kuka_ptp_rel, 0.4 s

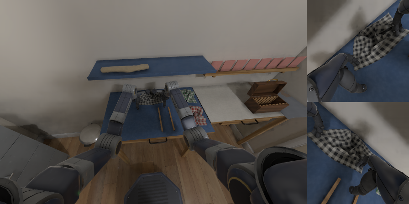R joints 1 44 -14 58 7 -74 9, 635 -139 824, -18 2 -98, 98 4 -18, 70, tips 15 5 124, 24 90 125, 6 90 126, -10 40 66, -21 39 60. L joints -12 46 -6 53 -1 -73 16, 635 60 823, -18 -2 -98, -98 4 18, 69, tips 15 -5 125, 24 -89 125, 7 -89 125, -10 -40 66, -21 -39 60. Torso joints 584. Base. Head -6 49. Camera 111 -9 1442, 66 -6 -75, -10 -100 0

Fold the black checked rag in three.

R: GRIP(70.7)
R: SET_middle({middle_x 0.7, middle_y -1.0, middle_z -0.4})
L: GRIP(70.3)
SET_base({forward 0.0, left 14.9, turn_left 0.00})
